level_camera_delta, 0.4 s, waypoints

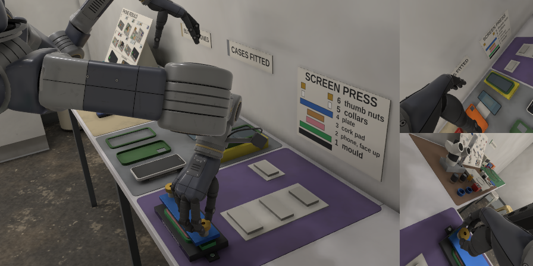R -41 541 692, 0 100 0, -61 0 -80, 19, tips 14 30 124, 25 65 125, 6 64 124, -10 40 63, -21 39 56. L -94 298 1211, 0 100 -1, -99 0 -14, 96, tips 15 12 123, 21 -106 124, 4 -106 125, -13 -107 122, -28 -104 102. Base. Camera 610, -4 44 90, 100 9 0

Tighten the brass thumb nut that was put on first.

R500499499500597500485t504517494i498488496m500493498r500500496l500501497 L500500499500500500500
